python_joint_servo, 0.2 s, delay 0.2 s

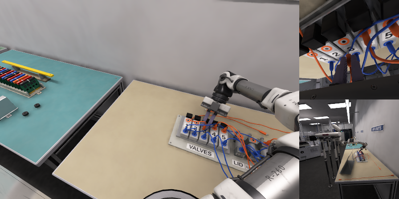R joints 46 107 -114 81 -42 100 40, 685 -59 82, -62 16 -77, -25 -97 0, 10. Torso joints 656. Base. Camera 246 32 593, 67 29 -69, 39 -92 0
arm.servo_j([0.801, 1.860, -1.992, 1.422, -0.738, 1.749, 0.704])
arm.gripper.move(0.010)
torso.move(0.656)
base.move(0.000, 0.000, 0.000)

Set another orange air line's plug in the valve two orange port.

arm.servo_j([0.806, 1.861, -1.993, 1.433, -0.739, 1.745, 0.707])
arm.gripper.move(0.000)
